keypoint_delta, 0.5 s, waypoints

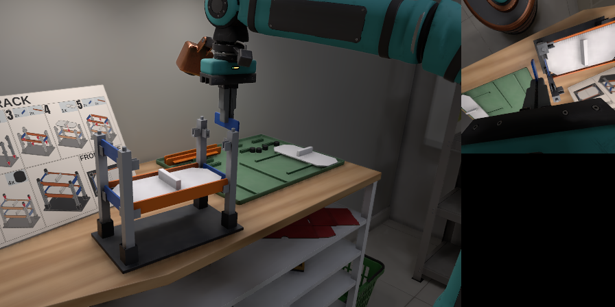R 0 205 840, 0 100 0, -83 0 -55, 3. Camera 446, 1 33 95, 100 -4 0

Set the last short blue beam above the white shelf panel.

R484502484497501498505501502
